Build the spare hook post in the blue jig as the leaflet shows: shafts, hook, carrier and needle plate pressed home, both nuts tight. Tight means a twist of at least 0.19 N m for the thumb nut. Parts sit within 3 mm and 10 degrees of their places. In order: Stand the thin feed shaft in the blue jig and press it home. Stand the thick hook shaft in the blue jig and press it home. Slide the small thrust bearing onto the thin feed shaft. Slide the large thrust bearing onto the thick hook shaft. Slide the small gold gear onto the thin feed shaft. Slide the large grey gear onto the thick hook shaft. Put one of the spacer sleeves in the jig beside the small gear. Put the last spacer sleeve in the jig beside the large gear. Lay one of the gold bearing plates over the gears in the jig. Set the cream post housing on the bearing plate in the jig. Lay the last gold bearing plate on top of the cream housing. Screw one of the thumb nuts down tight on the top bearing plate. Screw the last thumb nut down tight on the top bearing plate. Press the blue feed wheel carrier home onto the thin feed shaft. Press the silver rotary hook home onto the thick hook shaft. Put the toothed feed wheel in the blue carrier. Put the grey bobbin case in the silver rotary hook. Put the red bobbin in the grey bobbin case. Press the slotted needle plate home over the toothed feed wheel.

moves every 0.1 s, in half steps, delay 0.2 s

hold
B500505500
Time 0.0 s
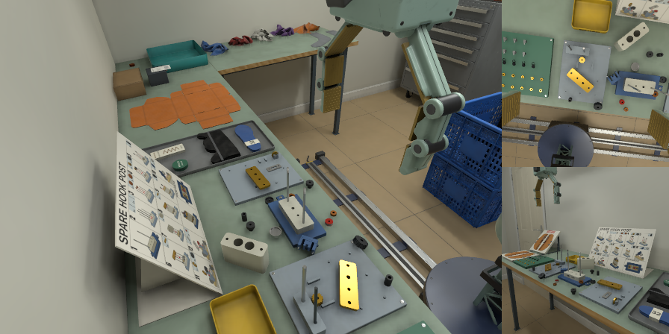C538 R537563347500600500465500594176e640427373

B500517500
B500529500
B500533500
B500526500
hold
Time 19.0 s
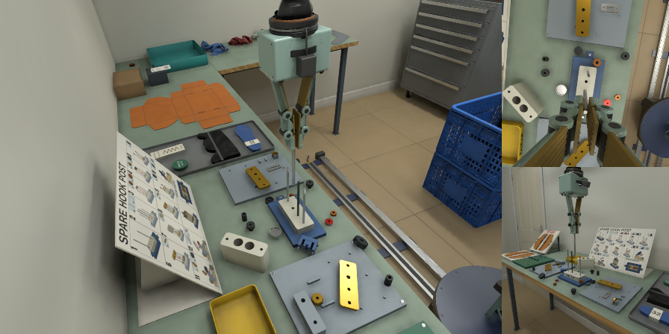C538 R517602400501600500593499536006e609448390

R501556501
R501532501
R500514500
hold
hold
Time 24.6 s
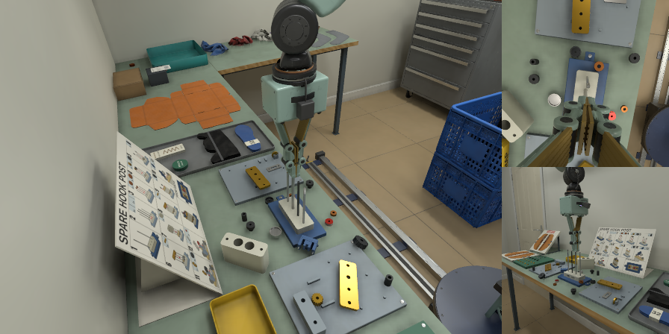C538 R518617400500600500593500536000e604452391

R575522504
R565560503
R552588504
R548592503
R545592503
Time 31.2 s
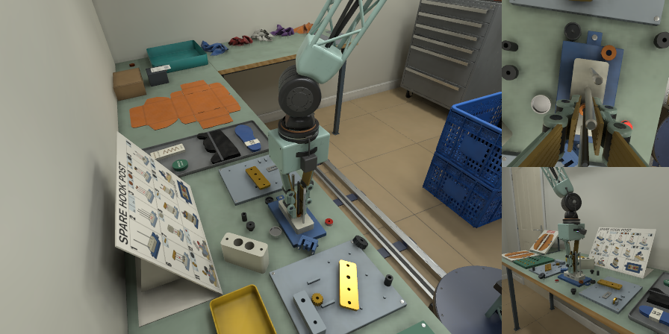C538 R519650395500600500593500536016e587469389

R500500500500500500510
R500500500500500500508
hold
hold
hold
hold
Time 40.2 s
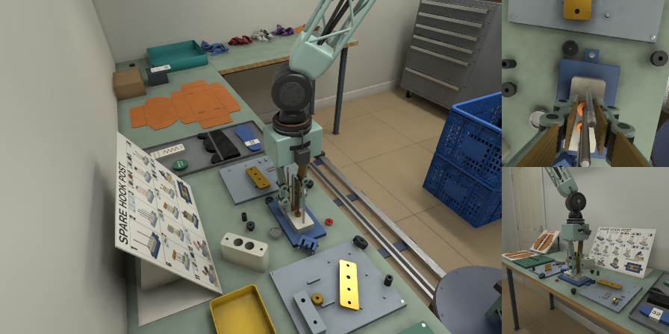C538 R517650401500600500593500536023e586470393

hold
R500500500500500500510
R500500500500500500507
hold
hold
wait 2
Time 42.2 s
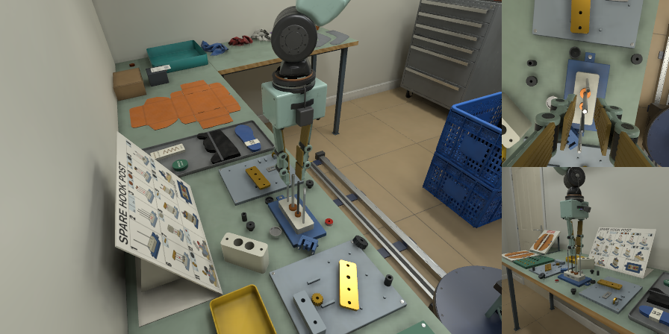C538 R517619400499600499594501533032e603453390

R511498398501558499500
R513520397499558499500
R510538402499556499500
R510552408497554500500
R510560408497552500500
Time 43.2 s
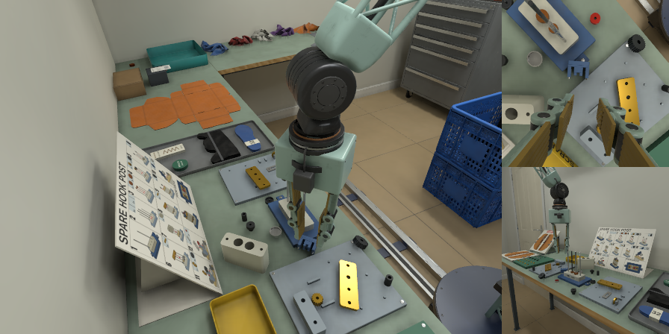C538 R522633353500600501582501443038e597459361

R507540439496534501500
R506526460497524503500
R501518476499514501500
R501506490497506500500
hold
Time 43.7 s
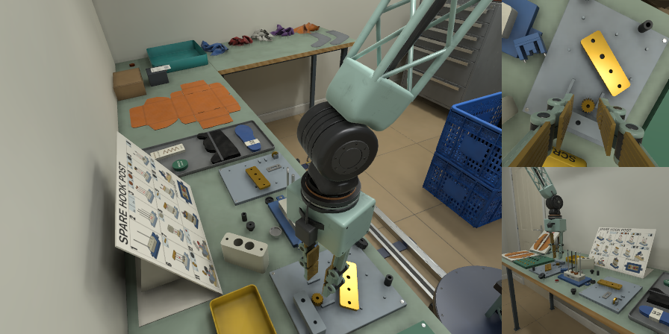C538 R524644337500600501560501420038e593465351

R500500500
hold
R500502500
R500512500
R500526500
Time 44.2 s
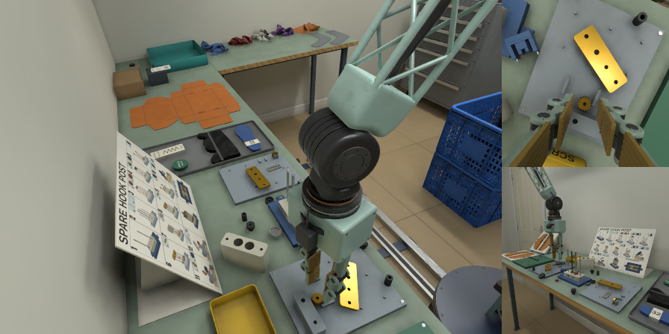C538 R524645336500600500559500419038e593465352

R500538500
R500538500
R500528500
R500516500
R500506500
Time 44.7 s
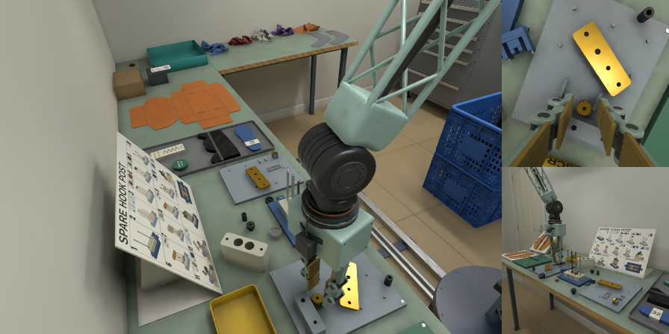C538 R524652336500600500559500419038e589470351

R500504500
hold
R500500500500500500479
hold
hold
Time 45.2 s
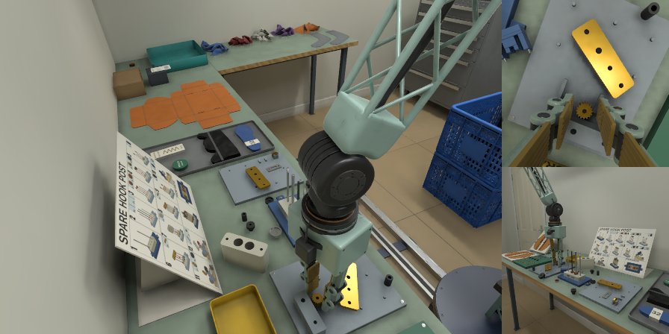C538 R524654336500600500559500419038e588471351

hold
hold
hold
hold
R500500500500500500493
R500500500500500500504
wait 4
R500488500
R500472503
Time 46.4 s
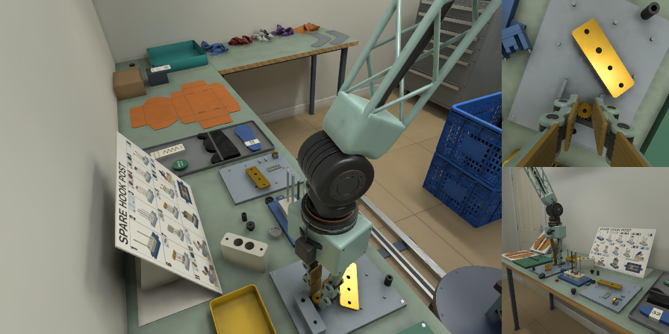C538 R524654336500600500559500419022e588471351

R500450514500492500500
R497436528500482500500
R494430554500466500500
R493434578501452499500
R493440589500446497500
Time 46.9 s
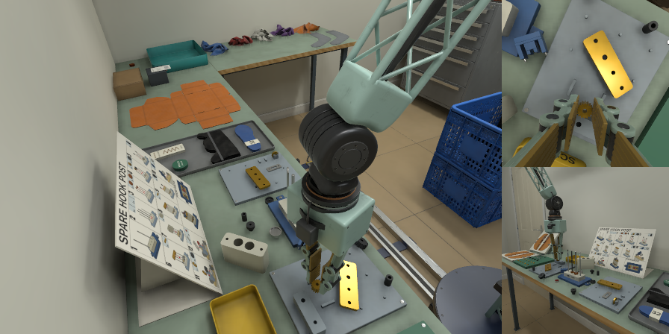C538 R524641342499600500569501428022e595462356

R493440589501444499500
R492440588501444499500
R492438588503444500500
R493440589504446499500
R493442589503444500500
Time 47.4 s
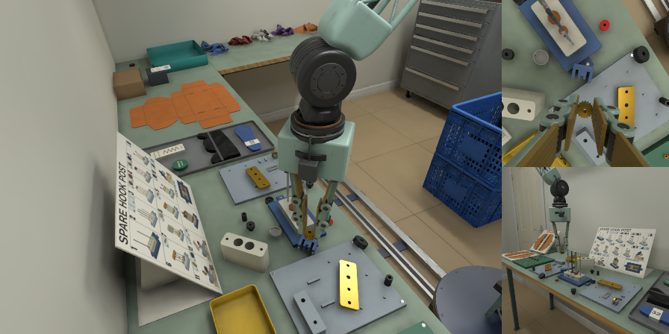C538 R522624365500600498596500471022e602453372

R492450591503444500500
R490462592503444500500
R492480582503448500500
R494498568503456500500
R496510544503472500500
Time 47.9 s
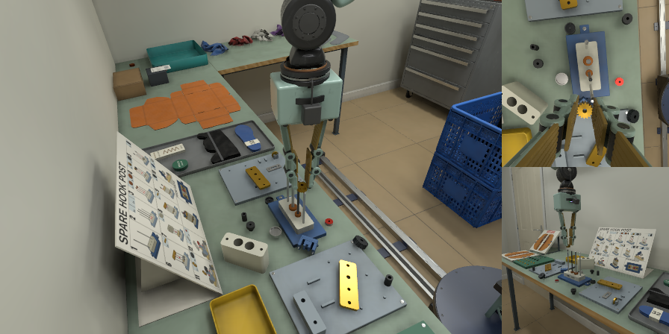C538 R520613388500600498598501522022e607449385

R497512525503484500500
R499510510
R500504503503498500500
hold
hold
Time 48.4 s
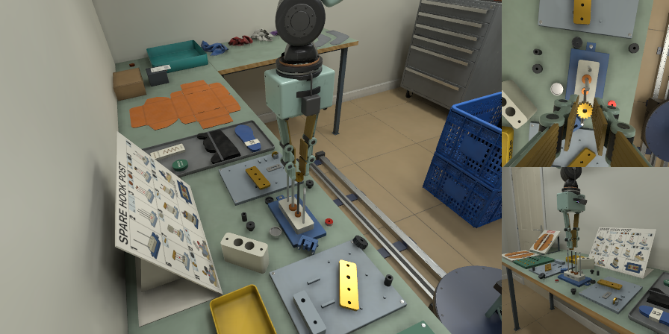C538 R519615395500600500593500536022e606451388

R499504499
R499512499
R500516500
R500518500
R500526500
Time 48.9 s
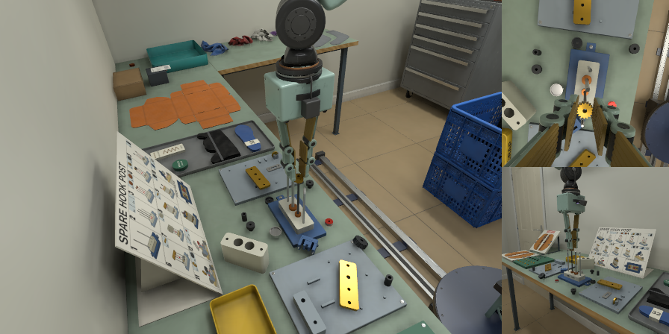C538 R519617395500600500593500536022e605452388

R500540500
R500552500
R500554500
R501558499
R501558499
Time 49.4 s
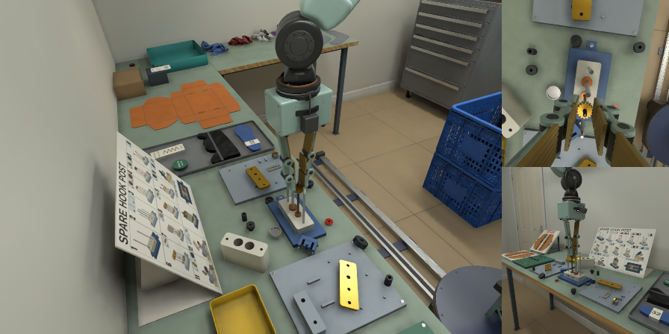C538 R519627395500600500593500536022e599457388

R500556500
R500552500
R500546500
R500538500
R500524500
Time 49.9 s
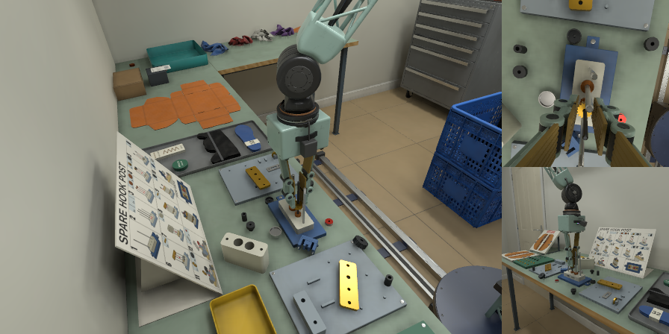C538 R519642395501600500593500536022e591465389

R500514500
hold
hold
hold
R500502500500500500510
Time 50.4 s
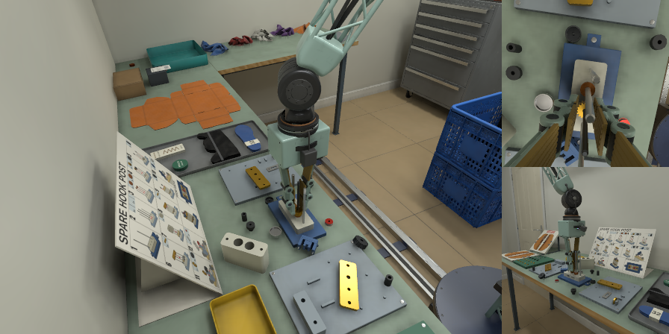C538 R519646395500600500593500536022e589467389

R500502500499500499507
hold
R501502501500500500500
hold
R500498500
hold
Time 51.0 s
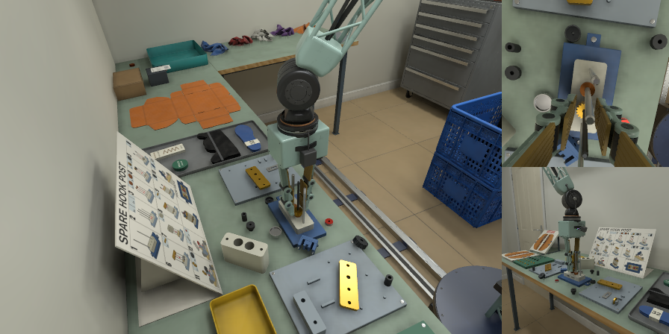C538 R519646395500600500593500536029e589467389

hold
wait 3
R500488500
R500470500
R500444500
R500424500
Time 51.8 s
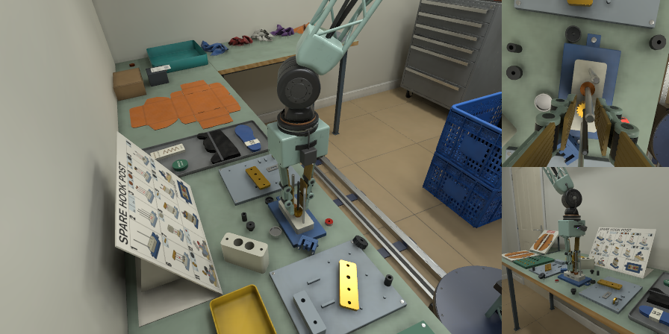C538 R519643395500600500593500536029e591465389

R500412500
R501412499499498499519
R507416496499492499500
R518422490499484499500
R542450477494464500500
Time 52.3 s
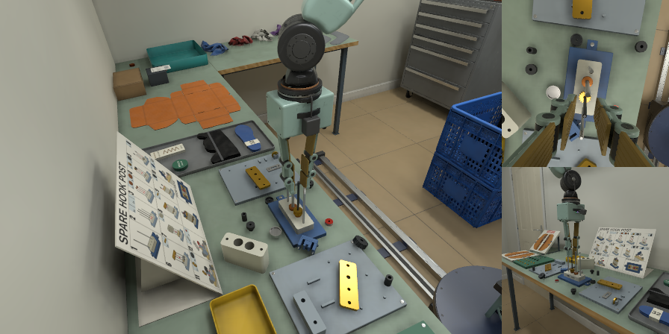C538 R520621395500600499593501538033e603453388

R562484466492444500500
R575516462490434501500
R575536459489434503500
R572558462489438503500
R566572465490440504500
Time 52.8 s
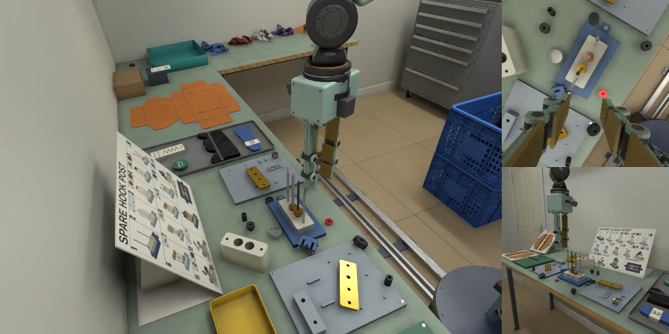C538 R535618386499600493565506576048e613445386

R564576467490444504500
R561572470490448504500
R554564472492454506500
R547556476493458504500
R537542483496468504500
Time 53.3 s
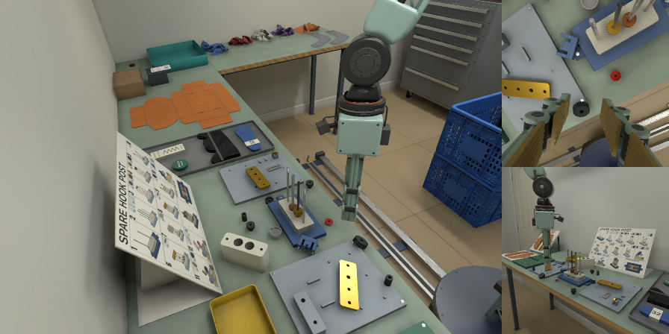C538 R551637378499599485520515597048e608449386

R523528489497480503500
R513512493497490500500
R503504497
hold
hold
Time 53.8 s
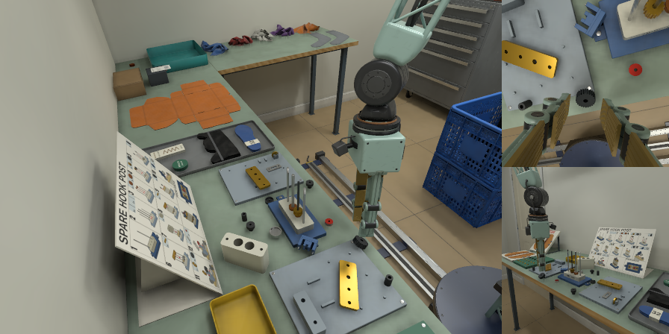C538 R557644375499598482503518598048e604452386

R501512499500494500500
R501526496500488503500
R499538493500488503500
R499540493500490503500
R499538493499494501500
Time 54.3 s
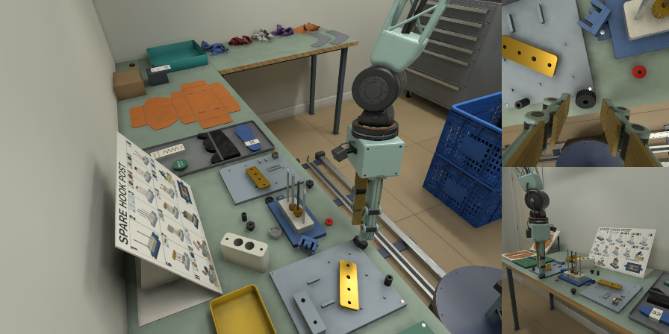C538 R557648374500598482497518598048e600455386

R500534494
R500524497
R500516497
R499506499
R500502500
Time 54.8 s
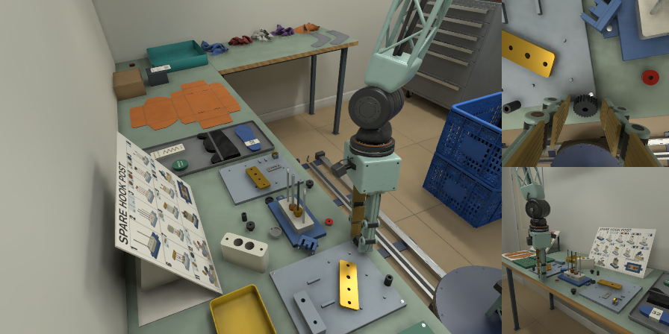C538 R557656373500598482494518598048e594461386

hold
R500500500500500500479
hold
hold
hold
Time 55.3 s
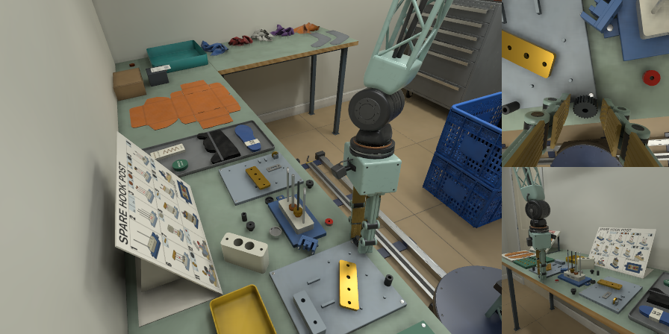C538 R557657373500598482494518598038e594461386

hold
hold
R500500500500500500493
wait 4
R500488500
R497472503500502500500
R486450511497512494500
R470434521493524490500
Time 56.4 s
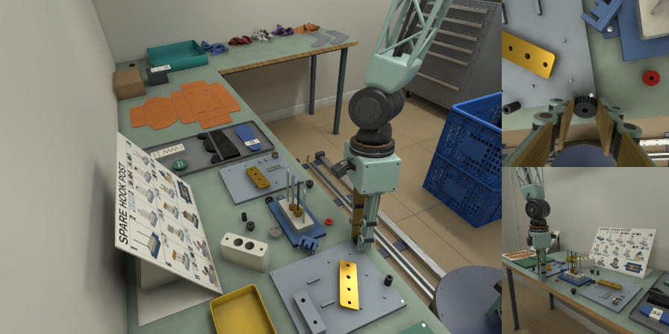C538 R557654373499598482494518598034e596459386

R456424533490536484500
R449420537489544483500
R445420541490546482500
R445420541492546480500
R443418540490546479500
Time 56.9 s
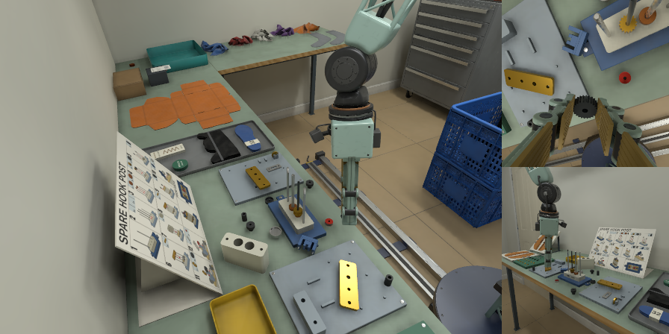C538 R546635381505596474529523593034e604453394

R442422541492548477500
R439434544492550475500
R436452547490552473500
R432476548492554472500
R434492547493554470500
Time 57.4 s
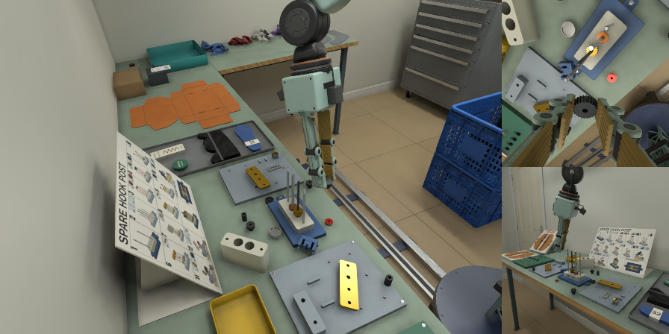C538 R530616392512593464570517569034e603455403

R441504540493546473500
R452510531496536479500
R469514520496524487500
R482516510499514493500
R493512504
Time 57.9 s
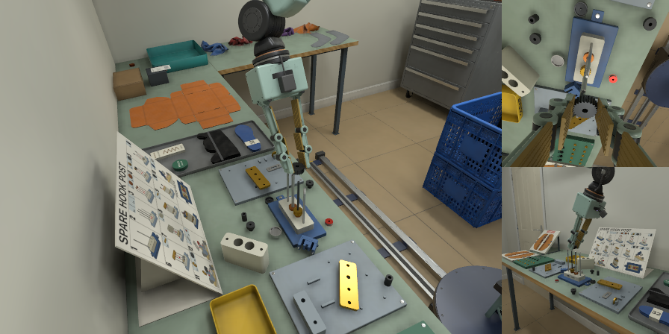C538 R517616402519587455592500539034e591470414

R499504501
R500500500501502501500
hold
hold
R500506500
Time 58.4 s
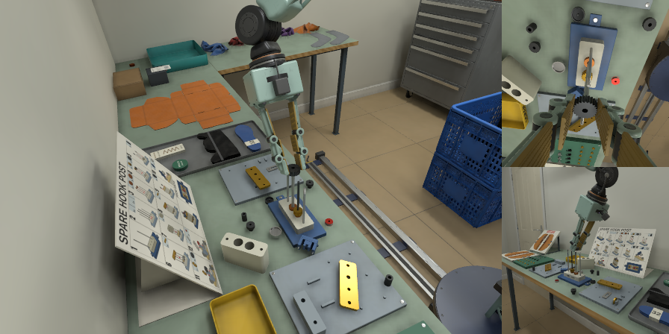C538 R516617403518587454594500535034e590471415

R500512500
R500516500
R500516500
R500526500500500503500
R500540500
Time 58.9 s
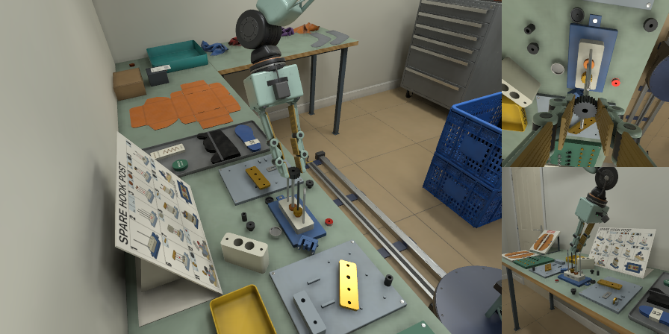C538 R516620403518587454593499536034e589473415

R500550500
R500556500
R500558500
R500556500
R500556500
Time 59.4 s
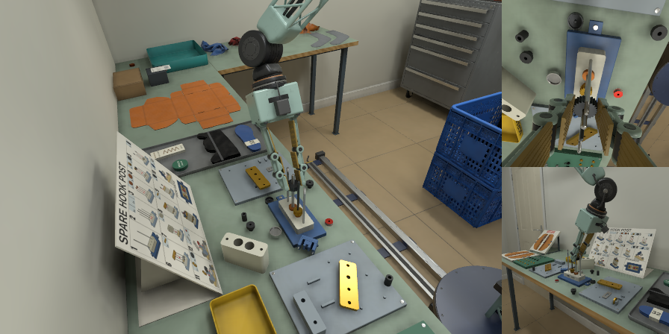C538 R516633403517587454593500536034e584479417

R500554500
R500548500
R500538500
R500524500
R500514500
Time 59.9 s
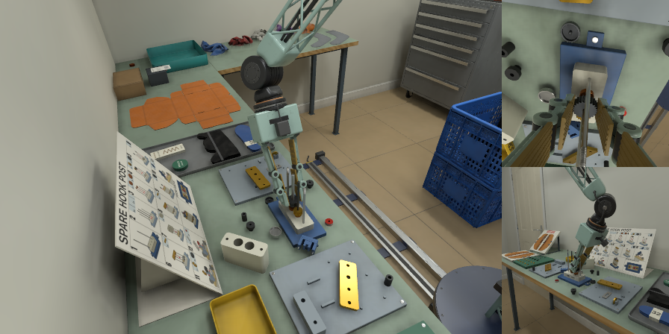C538 R516646403517587454593500536034e579487418

R500506500
hold
hold
R500502500500500500510
R500502500500500500507
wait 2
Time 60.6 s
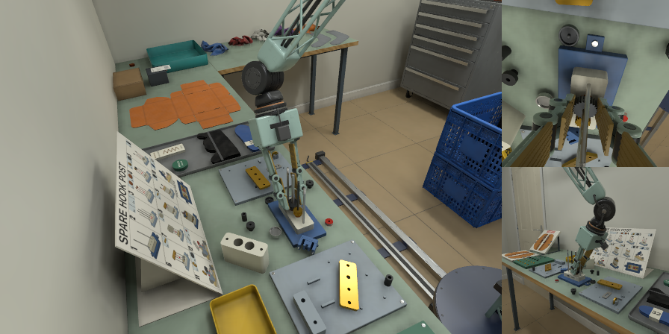C538 R516648403517587454593500536034e578488418

hold
hold
hold
hold
R500486500
R500468500
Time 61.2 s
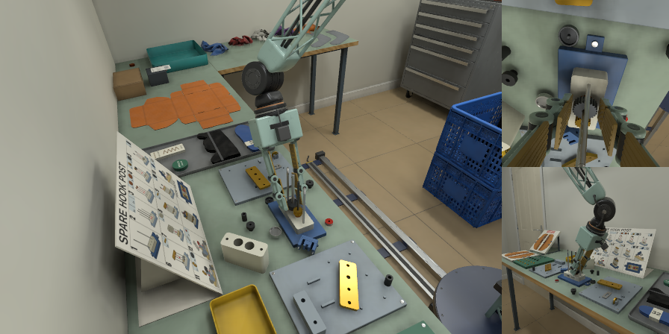C538 R516648403517587454593500536041e578488418

R500440500
R500422500
R500410500
R500408500501500499488
R501408496
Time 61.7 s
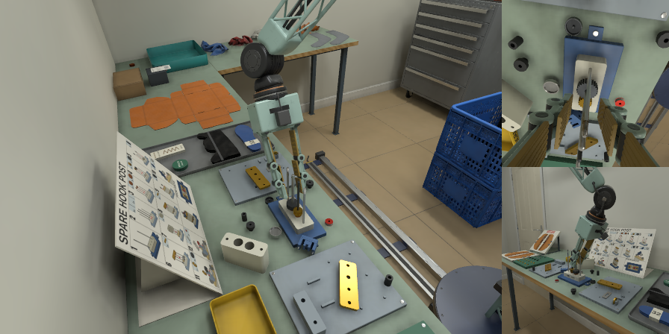C538 R516632403516588454594501535041e585478416

R508412489501498499500
R530438462507498501500
R554470432513500504500
R568492412520500506500
R571502412523498506500
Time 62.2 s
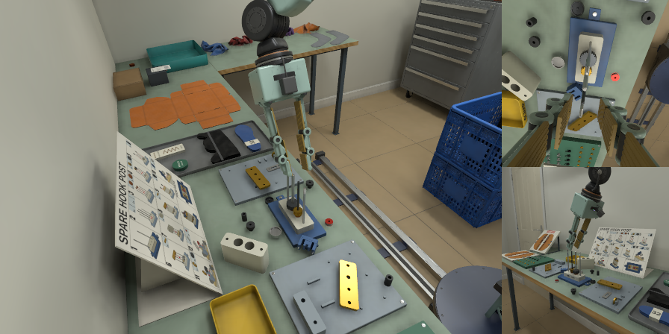C538 R522615395515590459594501535040e597462407

R568522415520498506500
R565542418518498504500
R564552422518500504500
R562552421518500504500
R565550421517500506500
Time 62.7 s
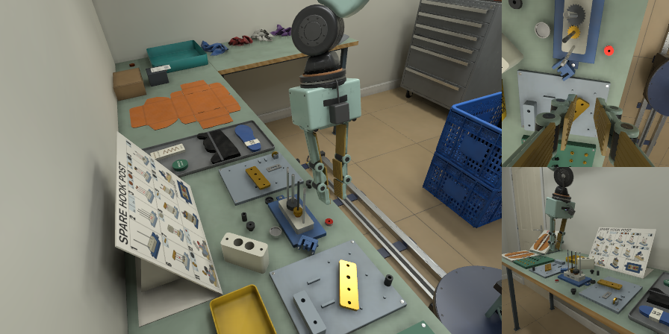C538 R540622373508597476593501536029e608449387

R562552421518498507500
R562550421518500507500
R559548424517500506500
R554544432516500504500
R545536443511500503500
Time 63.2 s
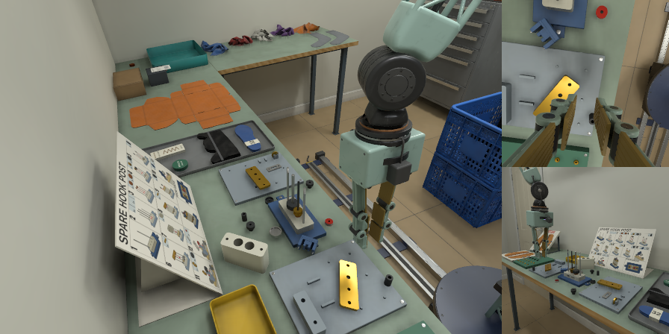C538 R556636352502600493593501536029e610447366

R531524463507500501500
R520514477503500500500
hold
R503502497
hold
